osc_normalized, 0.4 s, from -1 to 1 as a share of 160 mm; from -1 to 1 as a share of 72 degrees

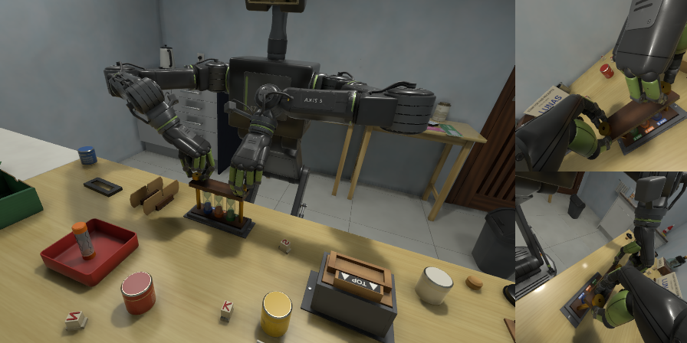R 423 -65 134, -1 -1 -100, -26 97 -1, 19, tips 15 29 124, 24 62 125, 6 64 125, -10 40 62, -21 40 56. L 426 71 131, -2 0 -100, -100 4 2, 21, tips 15 -25 124, 24 -64 126, 6 -60 125, -10 -40 66, -22 -39 60. Base. Camera 912 278 466, -83 -29 -48, -37 93 7

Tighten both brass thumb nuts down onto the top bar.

[0.000, -0.001, -0.001, -0.006, -0.003, -0.510, 0.93, 0.007, 0.024, -0.013, 0.000, -0.007, -0.001, 0.001, -0.009, 0.000, 0.001, 0.002, -0.019, -0.004, 0.001, -0.016, -0.006, -0.008, 0.005, -0.010, -0.001, -0.510, 0.95, 0.005, -0.064, -0.017, -0.005, 0.034, -0.013, -0.001, 0.030, -0.013, 0.005, -0.001, -0.030, 0.006, -0.004, -0.021, 0.000, 0.000, 0.000]
